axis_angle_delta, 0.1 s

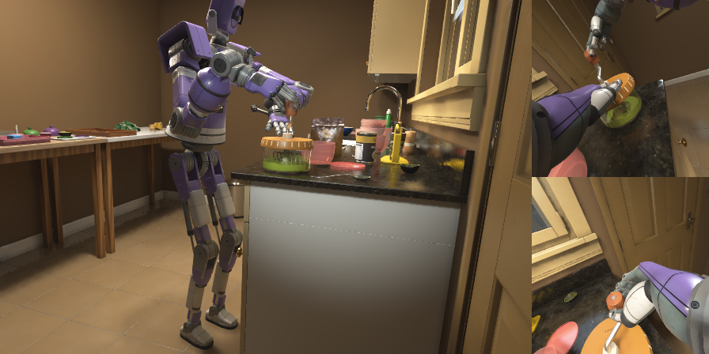R 537 -299 1112, 37 67 -64, 88 -48 0, 26, tips 18 25 124, 26 66 126, 10 67 125, -10 43 56. L 414 -157 970, 13 -25 -96, -66 70 -27, 30, tips 56 -104 74, 27 -143 97, 4 -153 102, -18 -144 98. Base. Camera 1007 -1224 1099, -50 85 -19, 86 51 4

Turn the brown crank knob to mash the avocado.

right position: 0.1 -0.1 0.2; rotation: 0.92 0.38 0.03 0.2; gripper: 1.1; thumb: 0.6 4.2 -2.0; index: -0.3 -1.4 -0.4; middle: -0.5 -2.5 -1.3; ring: 0.0 0.0 0.0
left position: -0.2 0.4 -1.4; rotation: 0.59 0.79 0.15 4.5; gripper: 1.5; index: 0.0 0.0 0.0; middle: -0.3 2.0 1.7; ring: -0.1 0.8 0.7
base: 0.0 0.0 0.0
